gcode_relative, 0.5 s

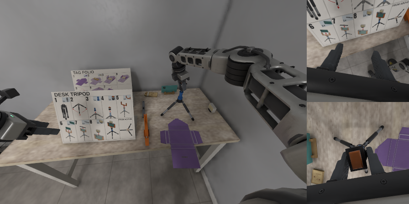R 607 -328 988, 2 -34 -94, -100 -8 1, 35. L 433 305 1012, 40 -32 -86, -62 -78 0, 60. Base. Head -14 41. Camera 122 -20 1338, 73 -18 -66, -24 -97 0

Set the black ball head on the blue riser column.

T1 G91 G1 X0.1 Y0.1 Z-14.2 A0.0 B0.0 C0.0 S29.3
